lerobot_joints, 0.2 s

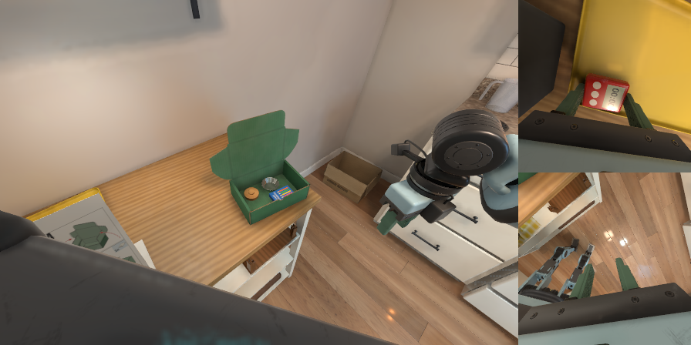R joints 84 44 -68 118 86 -105 37, 386 -190 225, 1 0 -100, 57 -82 0, 40. L joints 91 100 -121 69 107 -56 26, 160 765 22, 0 1 -100, 89 -45 -1, 69. Torso joints 514. Base. Head 15 44. Camera 96 21 593, 69 19 -70, 26 -97 0
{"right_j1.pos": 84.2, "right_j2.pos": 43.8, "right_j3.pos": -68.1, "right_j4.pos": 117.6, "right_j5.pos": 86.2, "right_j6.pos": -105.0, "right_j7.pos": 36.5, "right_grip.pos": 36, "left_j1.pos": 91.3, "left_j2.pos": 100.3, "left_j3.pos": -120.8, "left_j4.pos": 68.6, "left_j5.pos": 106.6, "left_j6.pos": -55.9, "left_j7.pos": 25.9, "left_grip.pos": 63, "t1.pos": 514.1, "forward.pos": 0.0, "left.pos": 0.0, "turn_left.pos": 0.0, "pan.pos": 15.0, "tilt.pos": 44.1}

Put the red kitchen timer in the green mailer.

{"right_j1.pos": 84.2, "right_j2.pos": 43.8, "right_j3.pos": -68.1, "right_j4.pos": 117.6, "right_j5.pos": 86.2, "right_j6.pos": -105.0, "right_j7.pos": 36.5, "right_grip.pos": 36, "left_j1.pos": 91.3, "left_j2.pos": 100.3, "left_j3.pos": -120.7, "left_j4.pos": 68.8, "left_j5.pos": 106.4, "left_j6.pos": -55.9, "left_j7.pos": 26.1, "left_grip.pos": 57, "t1.pos": 514.1, "forward.pos": 0.0, "left.pos": -0.1, "turn_left.pos": 0.0, "pan.pos": 15.0, "tilt.pos": 44.1}
